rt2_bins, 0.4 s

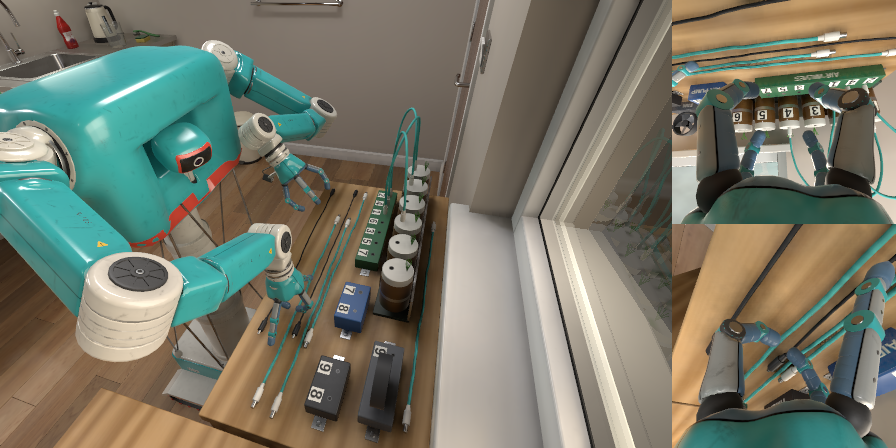R 381 -138 17, 11 -1 -99, 99 -10 11, 15, tips 0 -14 111, 92 0 112, 0 14 111, -96 0 108. L 350 120 150, 62 -2 -78, -48 78 -40, 72, tips 0 43 123, 43 0 123, 0 -43 123, -43 0 123. Base. Camera 628 -539 672, -24 72 -66, 96 29 -4

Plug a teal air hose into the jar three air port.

0 129 128 116 128 128 126 224 128 128 128 128 128 128 128 128 128 128 128 128 128 128 128 128 128 128 109 128 128 128 128 128 128 128 128 128 128 128 128 128 128 128
